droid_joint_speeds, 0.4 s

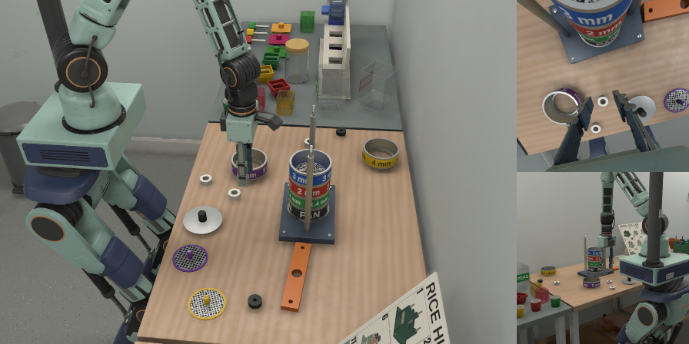R joints -30 32 -34 130 39 28 -35, 392 -5 96, 0 0 -100, -3 -100 0, 47. Torso joints 355. Base. Camera 568 -1011 934, -11 76 -64, 99 12 -2

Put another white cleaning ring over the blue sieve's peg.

[0.22, 0.08, 0.38, 0.23, 0.30, -0.40, -0.30, 0.66, 0.000, 0.000, 0.000, 0.000]
